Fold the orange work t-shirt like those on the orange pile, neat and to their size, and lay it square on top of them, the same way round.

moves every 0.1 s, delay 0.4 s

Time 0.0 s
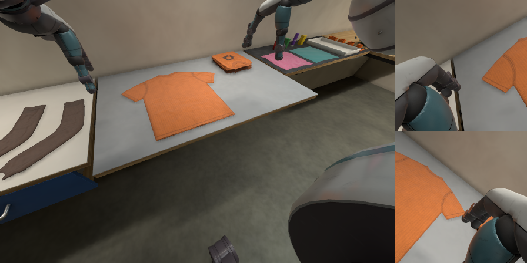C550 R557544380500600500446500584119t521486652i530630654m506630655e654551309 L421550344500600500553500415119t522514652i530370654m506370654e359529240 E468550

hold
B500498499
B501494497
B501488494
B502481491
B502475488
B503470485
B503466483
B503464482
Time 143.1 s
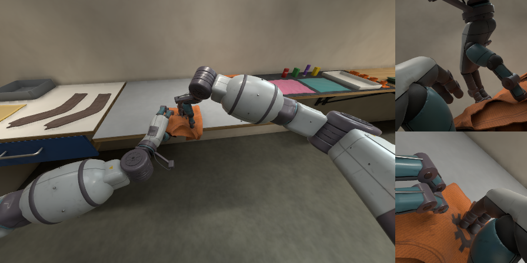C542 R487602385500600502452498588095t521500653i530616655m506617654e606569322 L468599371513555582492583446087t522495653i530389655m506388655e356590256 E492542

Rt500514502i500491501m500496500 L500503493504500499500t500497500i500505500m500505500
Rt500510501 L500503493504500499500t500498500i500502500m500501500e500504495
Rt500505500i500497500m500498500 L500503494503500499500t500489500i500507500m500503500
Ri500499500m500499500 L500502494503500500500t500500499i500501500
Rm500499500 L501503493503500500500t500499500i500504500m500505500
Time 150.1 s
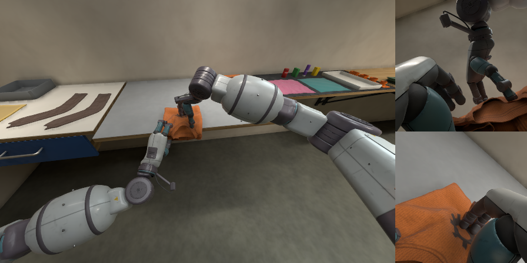C542 R487602385500600502452498588089t521504654i530614655m506614654e606569322 L469603359514534593495594467055t521480653i530404655m506404655e357600246 E492542

L500504501503500500500t501501500i500499500m500499500
L500505501503500500500t501504500i500496500m500496500
L499505501503500500500t500501500i500499500m500499500
L499505501503500499500t500505500i500496500m500496500
L499505502503500499500t500502500i500499500m500499500
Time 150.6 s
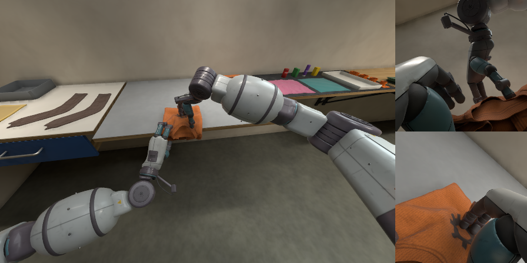C542 R487602385500600502452498588089t521504654i530614655m506614654e606569322 L469605359514530594495596471063t521483653i530400655m506400655e358602245 E492542

L500505502t500504500i500496500m500496500
L500505503502500500500t500501500i500499500m500499500
L500505502503500500500t500504500i500496500m500496500
L499504502t500502500i500499500m500499500
L499502502501500499500t500505500i500495500m500496500
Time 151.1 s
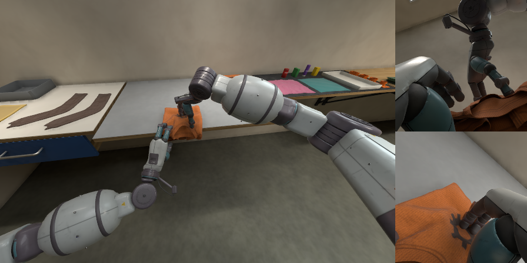C542 R487602385500600502452498588089t521504654i530614655m506614654e606569322 L469607359515524596496597476070t521487653i530397655m506397655e360604245 E492542

L499499502t500507500i500493500m500493500
Lt500510500i500490500m500490500
L500500501t500507500m500493500
hold
hold
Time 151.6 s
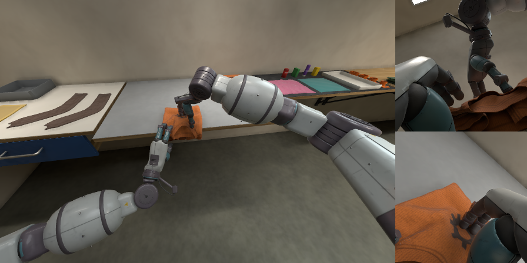C542 R487602385500600502452498588089t521504654i530614655m506614654e606569322 L469609360515521597497598479082t521493653i530391655m506391655e361606245 E492542

L500500502
L499500504
L499501508e501498506
L498501511e502498507
L498501513e503499507
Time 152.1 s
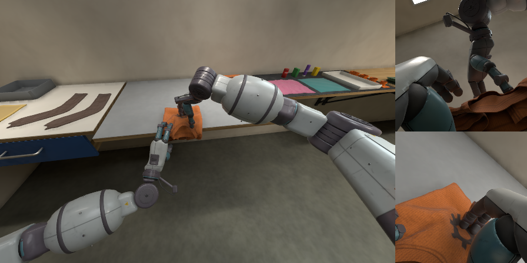C542 R487602385500600502452498588089t521504654i530614655m506614654e606569322 L469609361515521597497598479096t521500653i530384655m506384655e361606245 E492542

L498501512e503499506
L498501512
L498502512
L498502512
L499501511
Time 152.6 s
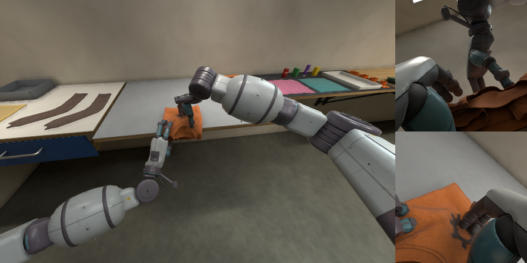C542 R487602385500600502452498588089t521504654i530614655m506614654e606569322 L468609365515521597497598479096t521500653i530384655m506384655e362605247 E492542

L499501509
L499501506t500499500m500502500
L499501502m500501500
L500500499t500496500i500502500m500502500
L500499496t500499500i499500500
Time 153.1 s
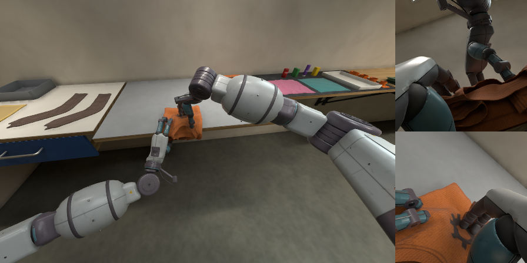C542 R487602385500600502452498588089t521504654i530614655m506614654e606569322 L467610371515521597497598479096t521500653i530384655m506384655e363606250 E492542

L500497494t500497500i500503500m500505500
L501495493t500496500i500504500m500505500
L501494493i500505500m500505500
L501494493t500496500i500504500m500505500e497496499
L501495494t500496500i500505500m500505500e497496500
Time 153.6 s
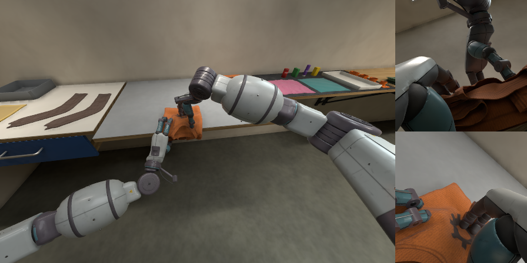C542 R487602385500600502452498588089t521504654i530614655m506614654e606569322 L467610371515521597497598479093t521498653i530384655m506386655e363606250 E492542

L501494495t500496500m500505500
L501494495t500496500i500505500m500505500
L500494496t500496500i500504500m500505500
L500495496t500495500i500504500m500505500
L500495497i500504500m500504500
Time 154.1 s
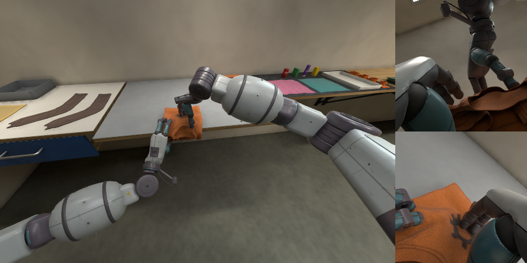C542 R487602386500600502452498588089t521504654i530614655m506614654e606569322 L467607368515521597497598479079t521492653i530392655m506394655e362604249 E492542

L500495498t500495500i500504500m500505500
L500496498t500496500i500505500m500504500
L500496499t500496500i500505500
Lt500496500i500505500
Lt500496500
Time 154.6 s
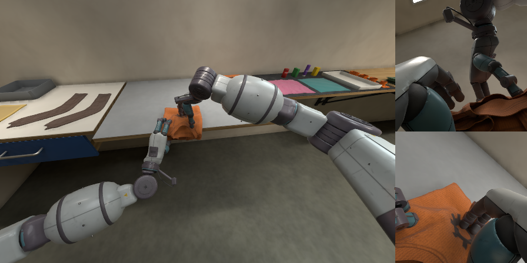C542 R487602385500600502452498588089t521504654i530614655m506614654e606569322 L467604366515521597497598479065t521486653i530399655m506402655e361603248 E492542

Lm500502500
L500501499t500493499i500505499m500505499
Lt500498500i500503500m500503500
Li500501500m500501500
Lt500496500i500503500m500501500
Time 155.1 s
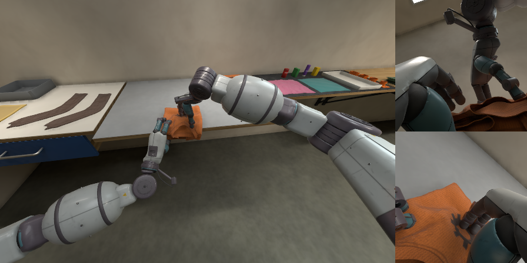C542 R487602385500600502452498588089t521504654i530614655m506614654e606569322 L467603365515521597497598479056t521480653i530405655m506405655e360603248 E492542

Lt500499500i500502500m500501500
L500501500499500501500t500496500i500504500m500504500
L500501501497500501500t500499500i500501500m499500500
L500500501496500501500t500495500i500503500m500501500
L500498501495500500500t500498500m500502500
L500498501495500500500t500496500i500505500m500505500
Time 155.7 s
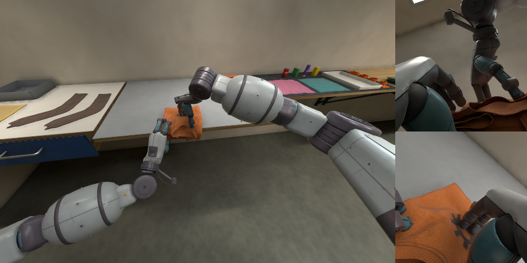C542 R487602385500600502452498588089t521504654i530614655m506614654e606569322 L467603365515521597497598479046t522475653i530409655m506409654e360603248 E492542

L501498501495500501500t500496500i500505500m500505500
L501498501495500501500t500496500i500505500m500505500
L500498501495500501500t500496500i500504500m500505500
L499499501494500501500t500496500i500505500m500505500e496491504
L500499501494500501500t500496500m500505500
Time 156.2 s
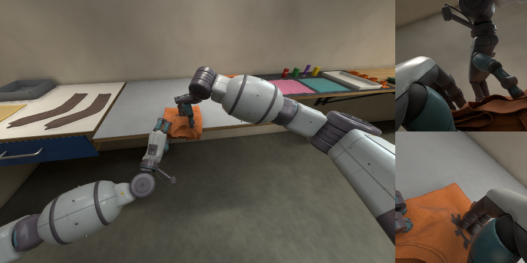C542 R487602385500600502452498588089t521504654i530614655m506614654e606569322 L467603366515528595496596472039t522472653i530413655m506412654e359602248 E492542

L500498501495500501500t499496500i500504500m500505500
L500500500t499495500i500503500
L499501500498500500500t500495500i500504500m500504500
L499503499t500495500i500505500m500505500
L500504499t500495500i500505500m500505500
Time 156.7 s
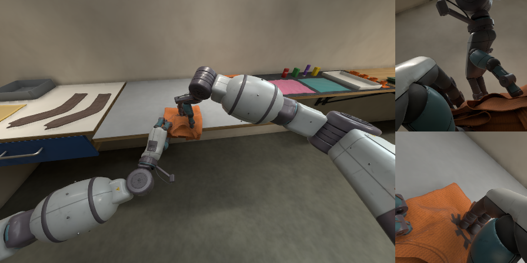C542 R487602385500600502452498588089t521504654i530614655m506614654e606569322 L468602366514537592494593463025t522466653i530421655m506420654e358598249 E492542

L500505498t500495500i500506500m500505500
L500505498t500495500i500506500m500505500
L499505498t500494500i500506500m500505500
L500505498t500494499i500507499m500506499
Lt500492499i500509499m500507499
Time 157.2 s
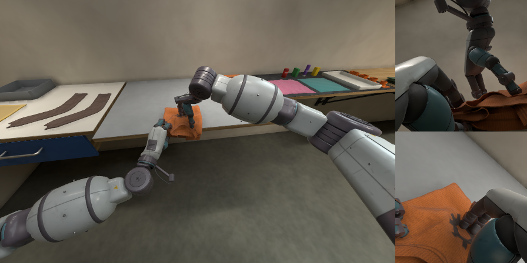C542 R487602385500600502452498588089t521504654i530614655m506614654e606569322 L467604366514540590494592460011t521459654i530428655m506428655e357598249 E492542

Lt500495498i500506498m500503498
Lt500488497i500510497m501505498
Lt501482495i499513496m501507497
L500502500499500500500t501480494i499515495m501508497
hold
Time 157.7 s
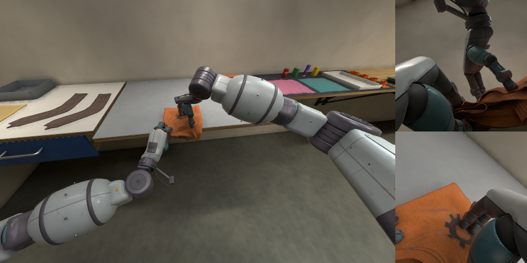C542 R487602385500600502452498588089t521504654i530614655m506614654e606569322 L467605365514540591494592461006t522457654i530430656m505431656e357599248 E492542

Lt501481494
Lm500508496
hold
R500500500t500498500i500501500m500501501 L500502500
R500499500t500494500i500504500m500504501 L500501500
R501497500t500493500i500506500m500506500 L500499500
R501494500501500501500t500494500i500506500 L500497500
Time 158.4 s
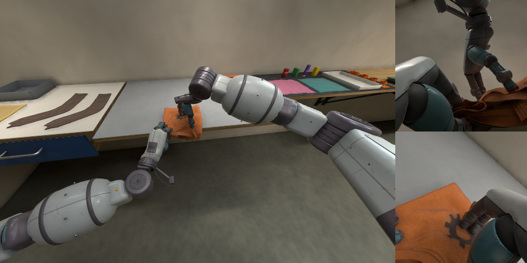C542 R487602385500600502452498588089t521504654i530614655m506614654e606569322 L467605365514540591494592460004t521456654i530432656m505431656e357599248 E492542

R502491499503500501500t500496500 L500496500
R503489498504500502500t500499500 L500496500
R504486496506500503500 L500496500
R506485494508500504500i500499500 L500497500
R508485490510501505500 L500498500
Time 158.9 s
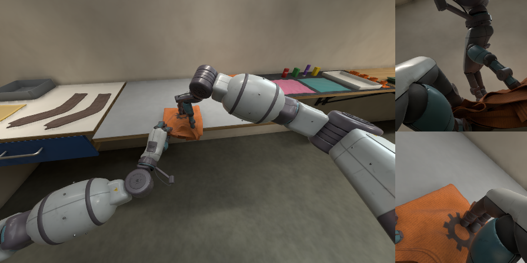C542 R487600385499600503452497588103t521496654i530620655m506620654e607568321 L467604364514540590494591460004t521456654i530432656m505432655e357598248 E492542

R510487488512501506500
R510489485513500507500e527506481
R511490484514500508500e527508479
R512493482515500508500e528512476
R513497481515501508500e527517474
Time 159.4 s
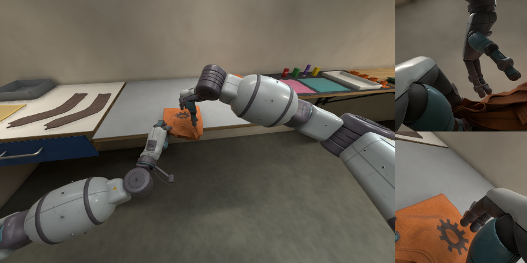C542 R490593383493598517454482587104t521496654i530620655m506620654e613569318 L467603364514541590494591460004t521456654i530432656m505432655e357598248 E492542

R513501480515501508500e525518472
R512504480515500508500
R511507480515500508500
R510509481515501508500
R510512482515501507500
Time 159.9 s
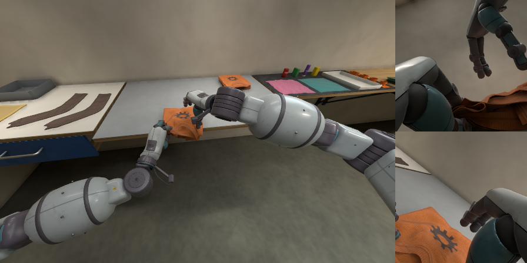C542 R495588375480589541459454579104t521496654i530620655m506620654e627574307 L467603365514541590494591460004t521456654i530432656m505432655e357598248 E492542

R509515483515500507500
R508517484515500508500e511529465
R507519486516501508500e507531466
R505521488516501508500
R504523490515501508500
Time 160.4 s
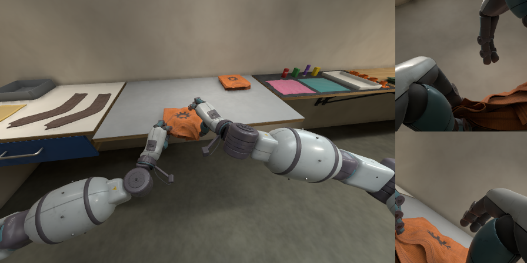C542 R500591365469571563467430563104t521496654i530620655m506620654e637586291 L467603365514541590494591460004t521456654i530432656m505432655e357598248 E492542

R502524493515501508500
R500525495515501507500
R499524499514501506500e488528479
R498522502512500506500e488522487
R497518505509500505500
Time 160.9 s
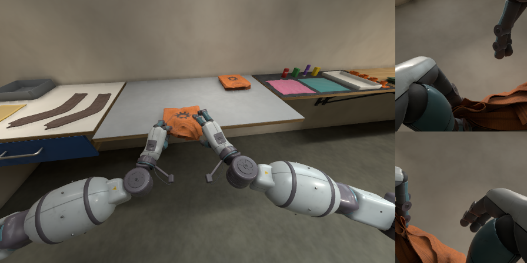C542 R503599359462547579479412542104t521496654i530620655m506620654e641602273 L467603365514541590494591460004t521456654i530432656m505432655e357598248 E492542

R496515505507500504500
R497509506505500503500
R497507505503500502500
R498504504
R499502502
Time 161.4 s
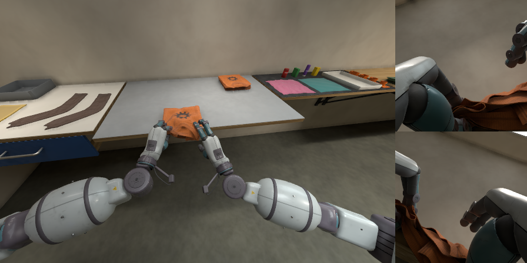C542 R502609360458526587489403523104t521496654i530620655m506620654e635615264 L467603365514541590494591460004t521456654i530432656m505432655e357598248 E492542

hold
R500500501
hold
hold
hold
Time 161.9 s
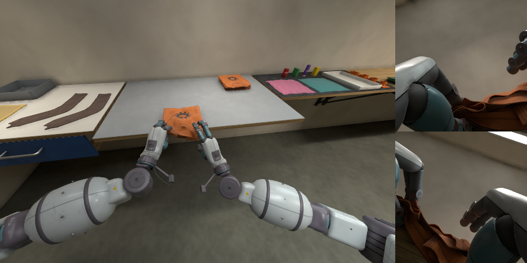C542 R501611362458521588491402519104t521496654i530620655m506620654e632618264 L467603365514541590494591460004t521456654i530432656m505432655e357598248 E492542

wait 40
R499500503 Lt502478493i499516494m501508497
R499500507 Lt503471489i499521491m501511495
R498500512 Lt503470488i499522491
R498501516 Lt503469488
R497500518
R498500519
R497500518
R497501518e492499511
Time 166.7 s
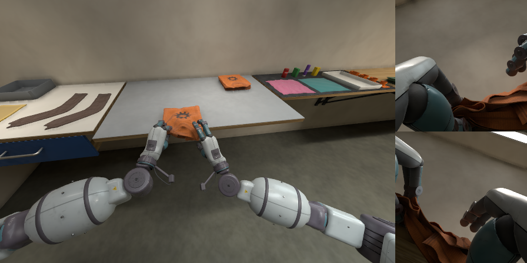C542 R501611365458521588491402519104t521496654i530620655m506620654e631618265 L467603365514541590494591460003t521455654i529432656m505433655e357598248 E492542

R497500518
R498500518
R498501514
R499499510m500498500
R500500503i500501500m500499500
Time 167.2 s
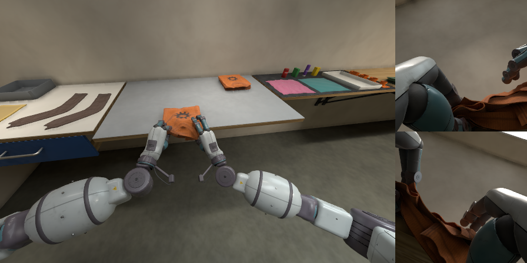C542 R499612374458521588491402519104t521496654i530620655m506620654e627619270 L467603365514541590494591460003t521455654i528432656m505433655e357598248 E492542

R500501498t500506501i500497500m500498500
R501501495t500500499i500500499
R501499493t500503499i500497499m500495500
R502498491t500502499i500496500m500495500
R501496490501500500500t500505500i500494500m500495500
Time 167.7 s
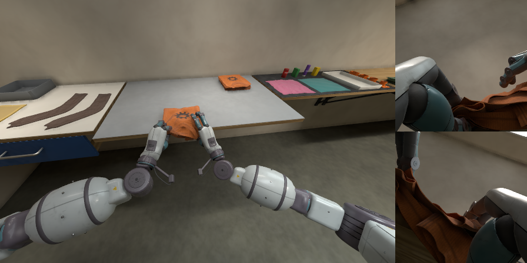C542 R498612380458521588491402519103t521496654i530620655m506619654e624619273 L467603365514541590494591460003t521455654i528432656m505433655e357598248 E492542

R502495491t500506500i500493500m500495500
R502495491t500506500m500495500
R502495492t500506500i500494500m500495500e505497499
R501494492t500506500i500494500m500495500e505497499
R501494493t500505500i500495500m500495500e504497499
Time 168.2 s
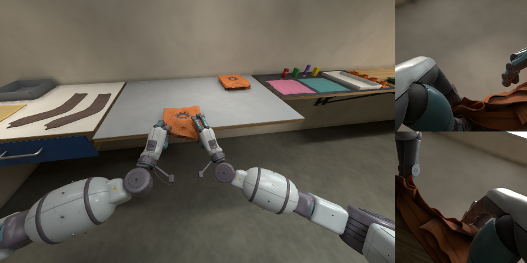C542 R499611376458521588491402519093t521501653i530615655m506614654e626619271 L467603365514541590494591460003t521455654i528432656m505433655e357598248 E492542

R501493493t500505500i500496500m500498500
R501493495t500514500i500491500m500496500
R501493496t500502500i500497500m500498500
R500492496t500502500i500496500m500495500
R501492496t500501500i500498500m500495500
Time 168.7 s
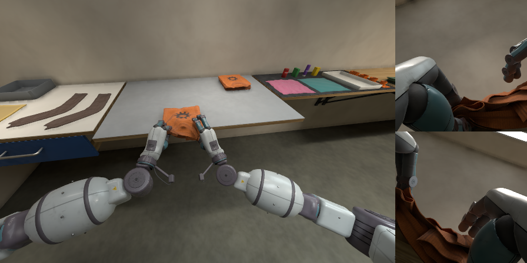C542 R500608372458521588491402519075t521509653i530605654m506606654e628618269 L467603365514541590494591460003t521455654i528432656m505433655e357598248 E492542

R501493497t500504500i500496500m500495500
R501494498t500500501i500499500m500499500
Rt500507500i500495500m500498500
Rt500501500i500499500
Rt500503499i500498500
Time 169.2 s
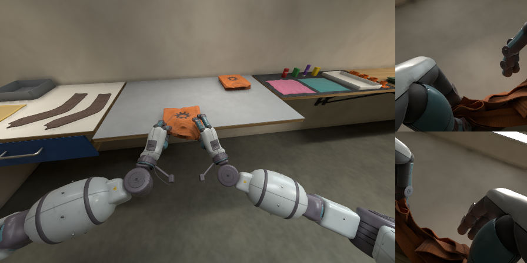C542 R500604370458521588491402519063t521516653i530599654m506601654e630617269 L467603365514541590494591460003t521455654i528432656m505433655e357598248 E492542

Rt500509498i500494499m500495499
Rt500502500i500498500m500497500
Rt500503500i500498500
Rt501509500i500494500m500497500
R500500500499500500500t500501500i500499500m500498500
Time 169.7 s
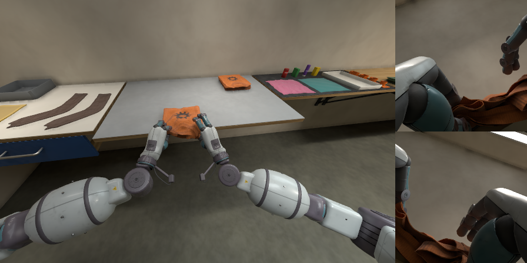C542 R500603369458521588491402518055t521520653i530595654m506597654e630617269 L467603365514541590494591460003t521455654i528432656m505433655e357598248 E492542

Rt500501500i500499500
R500499500498500499500t500506499i500496500m500496500
R500498501497500498500t500500501i500499500m500497500
R500497502495500498500t500502500i500497500m500496500
R499496501495500498500t500499500i500500501m499500500
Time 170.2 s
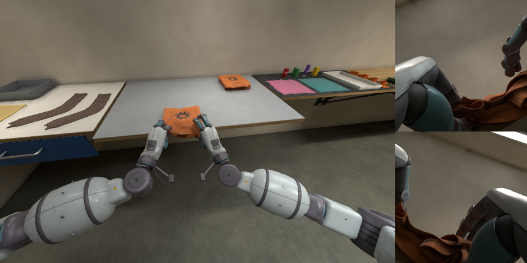C542 R500603369458521588491402519040t522530653i530588654m506592654e630617269 L467603365514541590494591460003t521455654i528432656m505433655e357598248 E492542

R499496501495500498500t500507499i500495500m500498500
R500496501495500497500t500499500i500500501m500499500
R500496501495500497500t499502501i500497500m500496500
R500496501496500498500t500502501i500497500m500496500
R500497501496500498500i500493499m500496500
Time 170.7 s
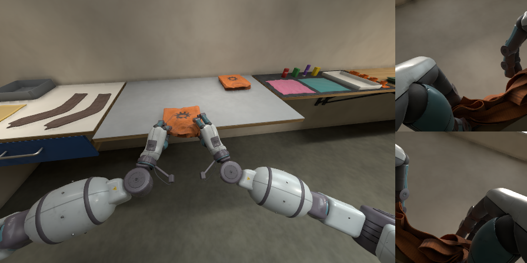C542 R500602370458527587488404525037t522530653i530586654m506589654e631615270 L467603365514541590494591460003t521455654i528432656m505433655e357598248 E492542

R500497501495500498500t500505500i500495500m500496500
R500497500496500498500t500505500i500495500m500496500
R500499499497500499500t500505500m500496500
R500502499498500499500t500505500i500495500m500496500
R500503499t500505500i500495500m500496500
